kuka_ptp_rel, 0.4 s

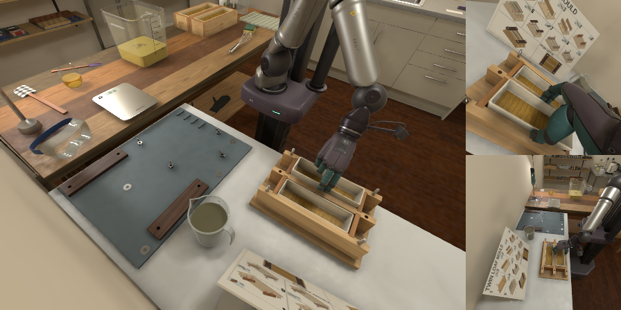R joints -65 23 -6 108 -50 40 95, 372 370 106, 1 -1 -100, 100 4 1, 59, tips 15 8 125, 24 82 126, 7 82 125, -10 43 56, -22 42 51. Torso joints 663. Base. Camera 848 344 625, -55 -35 -76, -59 81 5

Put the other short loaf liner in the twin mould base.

PTP_REL {A1 -0.10, A2 0.62, A3 -0.13, A4 -0.03, A5 -0.41, A6 -0.42, A7 0.63}
GRIP(44.6)
